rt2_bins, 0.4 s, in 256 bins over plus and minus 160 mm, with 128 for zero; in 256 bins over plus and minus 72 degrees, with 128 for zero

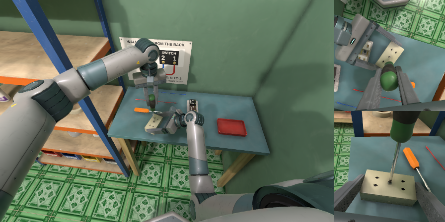R 633 -107 32, 56 60 -58, 73 -68 0, 109. L 636 -105 196, 0 0 -100, -1 100 0, 29. Base. Head -17 49. Camera 129 -23 724, 62 -19 -76, -29 -96 0

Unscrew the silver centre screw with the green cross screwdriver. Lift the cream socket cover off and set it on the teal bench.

0 128 128 128 128 128 128 58 128 128 128 128 127 186 218 128 128 128 128 128
